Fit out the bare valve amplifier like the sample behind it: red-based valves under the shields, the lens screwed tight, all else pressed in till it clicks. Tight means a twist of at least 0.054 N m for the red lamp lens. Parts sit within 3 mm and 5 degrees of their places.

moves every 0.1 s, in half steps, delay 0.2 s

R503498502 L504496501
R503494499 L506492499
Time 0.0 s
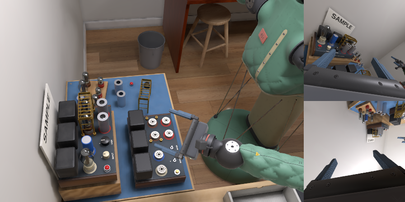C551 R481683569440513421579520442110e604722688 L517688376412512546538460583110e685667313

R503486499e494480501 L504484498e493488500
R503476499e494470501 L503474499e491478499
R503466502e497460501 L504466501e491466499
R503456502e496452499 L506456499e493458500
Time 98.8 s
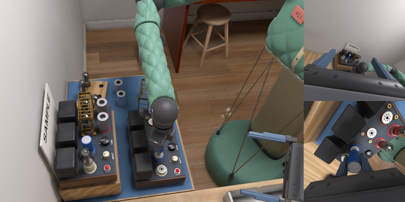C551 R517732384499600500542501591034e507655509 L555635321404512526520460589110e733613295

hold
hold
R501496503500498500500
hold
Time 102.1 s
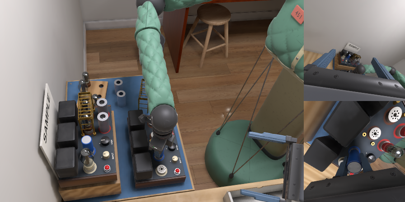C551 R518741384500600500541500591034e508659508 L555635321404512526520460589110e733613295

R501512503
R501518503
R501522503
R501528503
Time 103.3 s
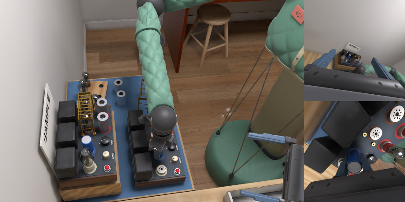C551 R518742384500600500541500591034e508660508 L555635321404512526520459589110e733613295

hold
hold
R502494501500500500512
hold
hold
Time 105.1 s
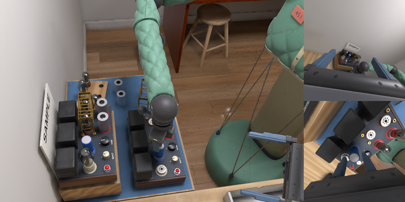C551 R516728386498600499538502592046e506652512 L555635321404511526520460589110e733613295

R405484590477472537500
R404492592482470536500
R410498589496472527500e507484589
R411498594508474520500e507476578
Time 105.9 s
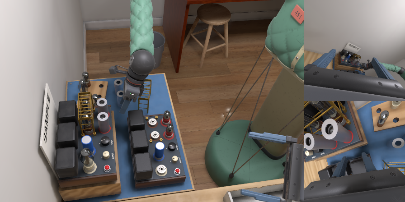C551 R478722422466592479493520598046e506641557 L555635321404512526520460589110e734614295

R422520590517478514500e510498538
R432530575510482517500e508508527
R456540550507488512500
R474540528503492507500
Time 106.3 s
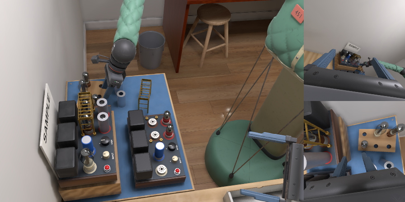C551 R460724442461591486475504597046e508638569 L555635321404512526520460589110e733614295

R489528512
R498516506
hold
hold
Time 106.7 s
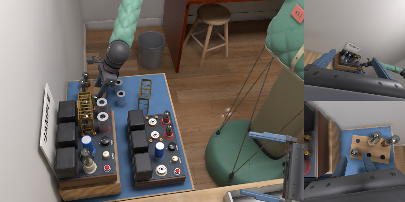C551 R453733449457589486469500595046e509640572 L555635321404512526520460589110e734614295

hold
hold
R496514502
R488534499
R481558496500502500500
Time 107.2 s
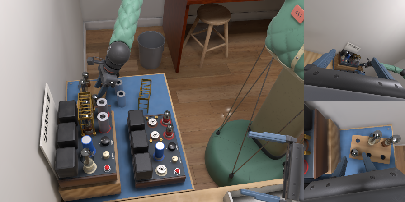C551 R453733450457589486469500595046e510641572 L555635321404512526520460589110e734614295

R475572495
R477566494
R482546498
R489524498497500501500
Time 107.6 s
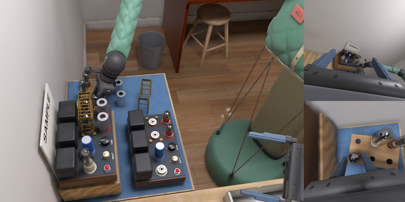C551 R448747448457589487470500595046e509647568 L555635321404512526520460589110e733614295

R497512501
hold
hold
R499498502500500500472
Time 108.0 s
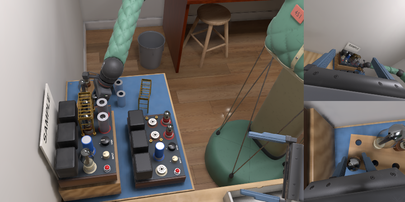C551 R446752447457589486470500595046e508650565 L555635321404512526520460589110e734614295

R499498502
hold
hold
hold
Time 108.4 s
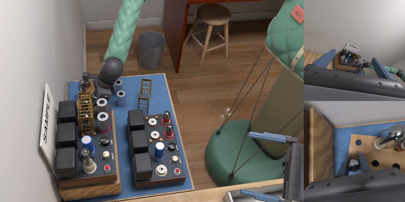C551 R446752447457589486470500595028e508651564 L555635321404512526520460589110e734614295

hold
R502486504
R503474502e495488487
R502456501
R504438501
R521414495500504500500
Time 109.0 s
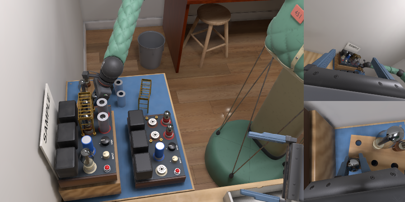C551 R446750448457589486470500595028e508649565 L555635321404512526520460589110e734614295

R546402486500508500500
R574404473498512496500
R598420463493516493500
R611442455488518489500e494486481
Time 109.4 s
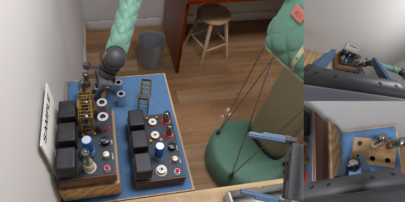C551 R450734446456589487472501596028e508642568 L555635321404512526520460589110e734614295

R620456451485518487500
R622462453491518492500
R623468455499522497500
R621478457511524505500
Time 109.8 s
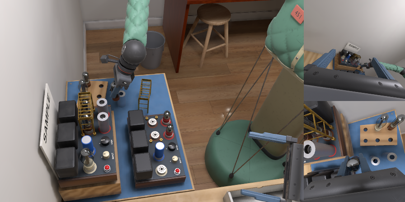C551 R472721436460591485484509598028e508638567 L555635321404512526520460589110e734614295

R618494459518526510500
R596522466514522507500
R576548474508516506500
R544560489503510502500
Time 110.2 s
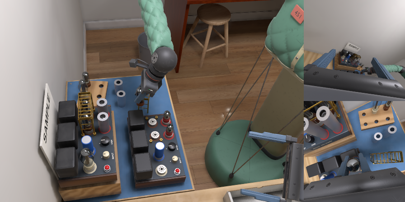C551 R497716427456590497501504600028e504637551 L555635321404512526520460589110e733614295

R521556497
R505538503
R502518504
hold
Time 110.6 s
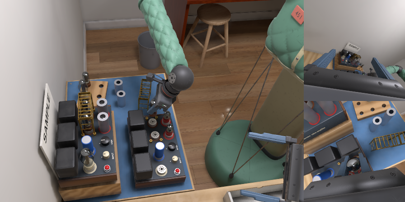C551 R508727423455589504509500600028e504644539 L555635321404512526520460589110e733613295

hold
hold
hold
hold
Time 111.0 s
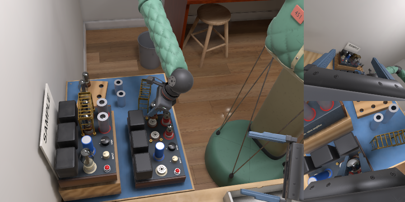C551 R508730423455589504509500600028e504646539 L555635321404512526520460589110e733614295

hold
hold
R501508503
R501520503e501510484
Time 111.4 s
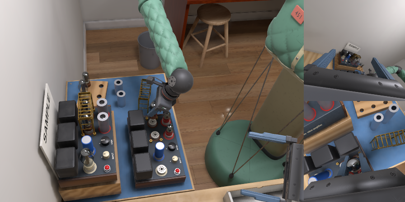C551 R508730423455589504509500600028e504646539 L555635321404512526520460589110e733614295

R501528503
R501526503
R502522504
R501510503
